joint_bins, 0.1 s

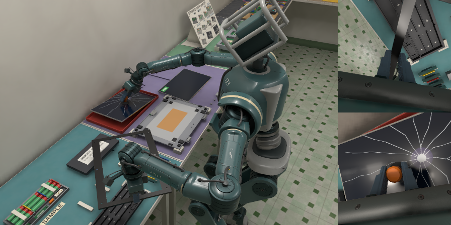R joints 82 13 -92 51 -101 50 -129, 697 -59 57, 47 25 -84, -8 -94 -33, 27. L joints 104 103 -103 111 87 -92 48, 304 511 101, 0 0 -100, 64 -77 0, 16. Torso joints 324. Base. Camera -59 1031 937, 33 -73 -60, -92 -40 -1

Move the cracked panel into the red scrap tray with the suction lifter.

124 129 131 127 131 122 125 1 128 127 128 128 128 128 128 0 128 128 128 128
